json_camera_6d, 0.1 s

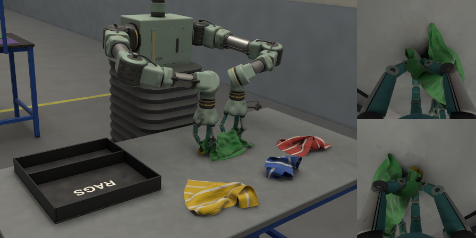R 96 95 1571, -4 94 34, -62 -29 73, 10, tips 0 -22 145, 0 2 144, -14 5 144. L 218 61 1666, -4 94 35, 62 29 -73, 16, tips 0 18 147, 5 -6 146, -19 -13 144. Base. Camera 655, 4 -94 -34
{"right": {"position": [0.096, 0.095, 1.571], "rotation": [-0.783, 0.181, -0.596, -0.621, -0.293, 0.727], "gripper": 0.010, "thumb": [0.000, -0.022, 0.145], "index": [0.000, 0.002, 0.144], "middle": [-0.014, 0.005, 0.144]}, "left": {"position": [0.218, 0.061, 1.666], "rotation": [0.783, -0.185, 0.593, 0.620, 0.295, -0.727], "gripper": 0.016, "thumb": [0.000, 0.018, 0.147], "index": [0.005, -0.006, 0.146], "middle": [-0.019, -0.013, 0.144]}, "base": [0.000, 0.000, 0.000]}

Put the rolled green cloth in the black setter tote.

{"right": {"position": [0.096, 0.090, 1.569], "rotation": [-0.784, 0.182, -0.594, -0.620, -0.290, 0.729], "gripper": 0.013, "thumb": [0.000, -0.002, 0.134], "index": [-0.024, -0.014, 0.121], "middle": [0.012, -0.006, 0.126]}, "left": {"position": [0.218, 0.055, 1.664], "rotation": [0.783, -0.185, 0.593, 0.620, 0.294, -0.727], "gripper": 0.000, "thumb": [0.000, 0.006, 0.142], "index": [-0.003, 0.002, 0.140], "middle": [-0.016, -0.009, 0.142]}, "base": [0.000, 0.000, 0.000]}
